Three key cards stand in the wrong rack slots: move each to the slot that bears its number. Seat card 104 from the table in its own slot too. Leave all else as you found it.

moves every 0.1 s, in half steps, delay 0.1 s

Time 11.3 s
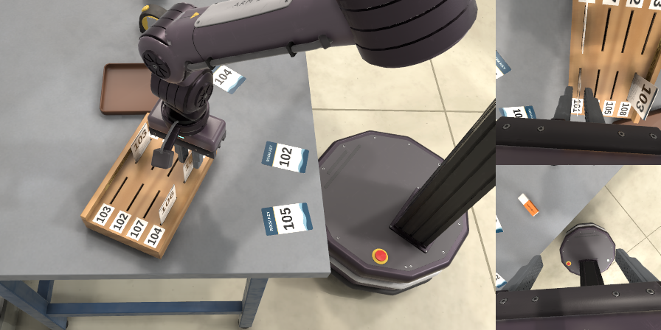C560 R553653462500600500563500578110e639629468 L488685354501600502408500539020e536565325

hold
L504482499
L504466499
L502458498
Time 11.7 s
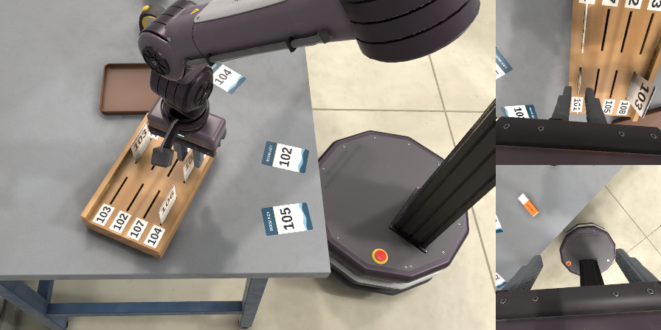C560 R553653462500600500563500578110e639629468 L488682354501600503408500539020e536563325

L501462492
L493476471504500499500
L483490450508500497500
L474496432511500496500
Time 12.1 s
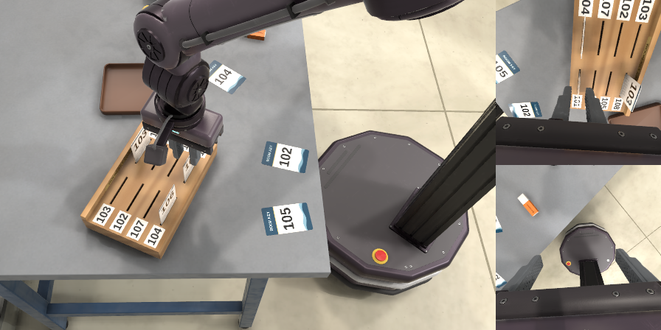C560 R554653462500600500563500578110e639629468 L486676350502600504408500539020e535554326

L472498424511500496500
L479498439510500496500
L489498463506500497500
L499496484
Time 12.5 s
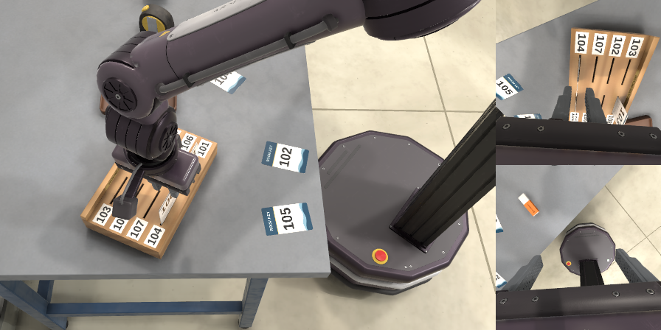C560 R553653461500600500563500578110e639629468 L480676336505599512408500539020e535558325

hold
hold
hold
hold
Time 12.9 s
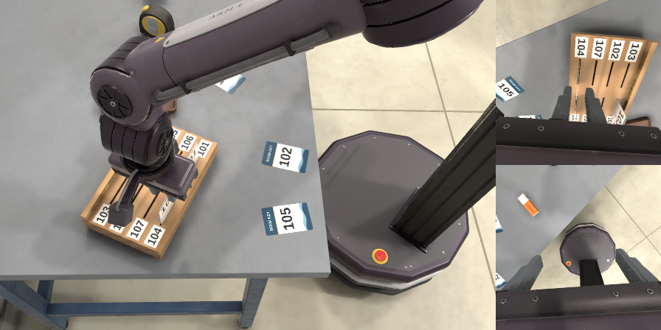C560 R554653462500600500563500578110e639629468 L479676335506599512408500539020e535560325

L504498499
L504506499
L504520499
L506530501
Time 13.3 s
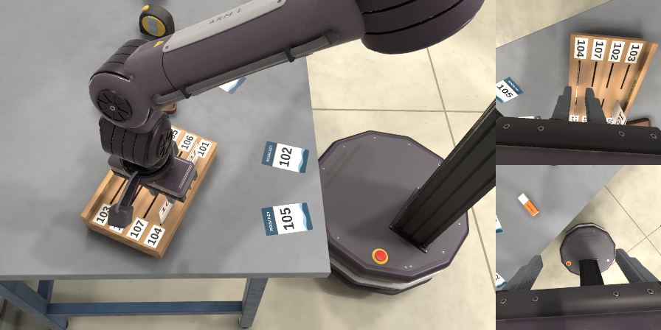C560 R553653462500600500563500578110e639629468 L479678334506599512408500539020e536561325

L506534501
L506526501
L506510501
hold
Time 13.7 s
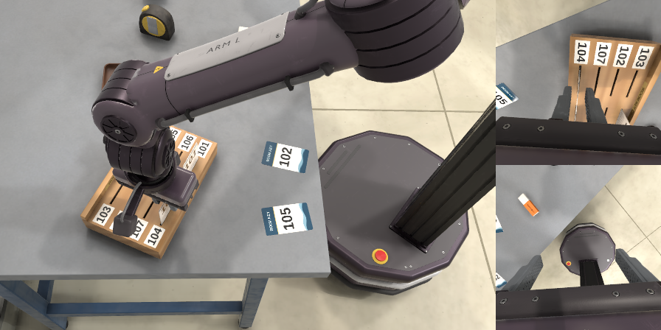C560 R553653462500600500563500578110e639629468 L479685334506599513408500539020e537570326

L504496499
L504496499500500500480
hold
hold
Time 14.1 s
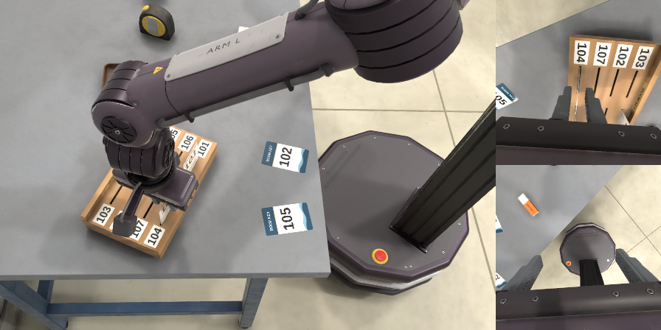C560 R553653462500600500563500578110e639629468 L479684334506599512408501539020e536571326

hold
hold
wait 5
L506496501
hold
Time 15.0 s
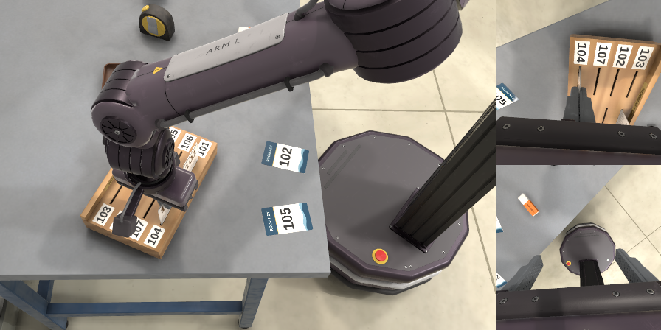C560 R553653462500600500563500578110e639629468 L479684334506599512408501539000e536571326

hold
L506484501
L506468499
L504450499500498502500
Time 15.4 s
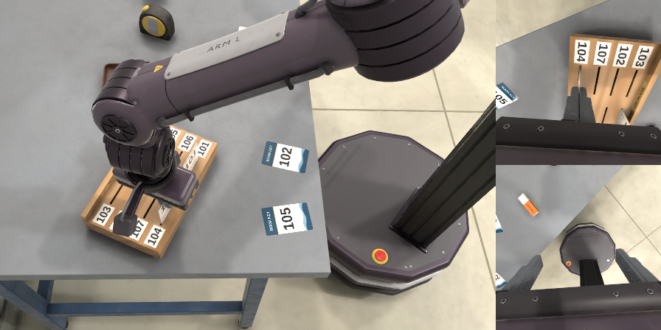C560 R553653462500600500563500578110e639629468 L479683334506599512408500539000e536569326

L504442501
L506454509
L503472520
L501488542502502500500
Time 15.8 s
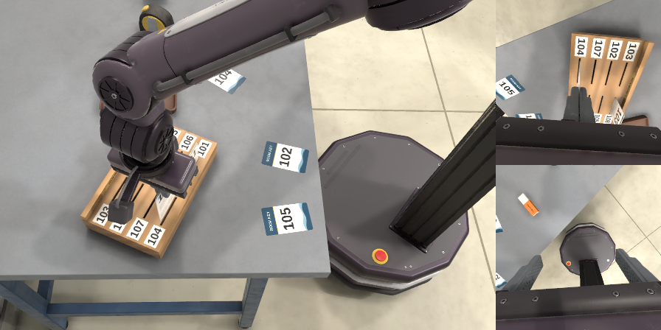C560 R554653462500600500563500578110e639629468 L479673335505599512408500538000e535555326

L501498565
L508504578
L514504581
L515502562
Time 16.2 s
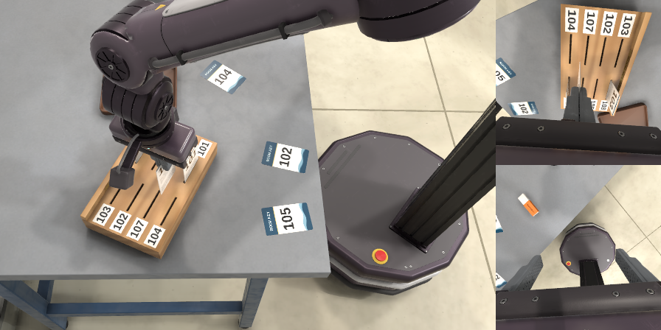C560 R553653462500600500563500578110e639629468 L479673348505599513408500539000e535559325

L511498539
L507498517
hold
hold
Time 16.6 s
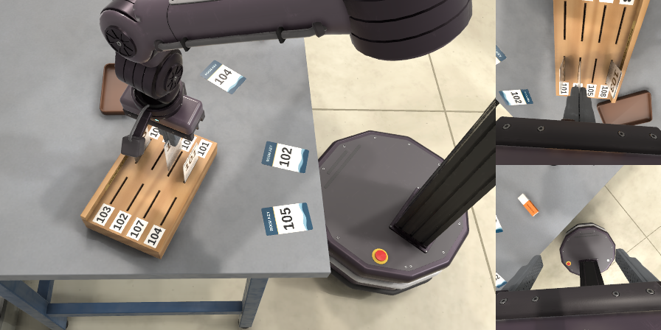C560 R554653462500600500563500578110e639629469 L481674358505599513408500539000e536564326

hold
hold
L504500501
L504506501
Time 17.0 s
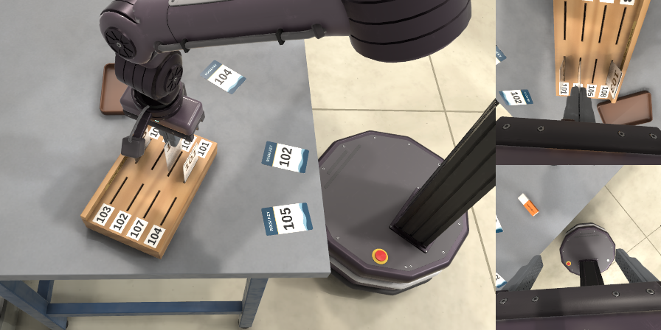C560 R553653462500600500563500578110e639629468 L481674358505599513408500539000e536564326

L504508499
L504510497
L504510497
L504508499
